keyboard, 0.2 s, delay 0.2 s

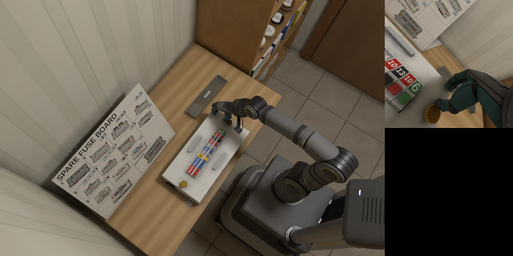R 145 1213 532, 0 100 0, -81 0 58, 31, tips 19 20 104, 20 65 105, 5 64 105. Base. Camera 1290, 2 93 37, 100 -3 0

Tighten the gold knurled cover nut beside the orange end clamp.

> d13 s17 z7 thumb 2 0 0
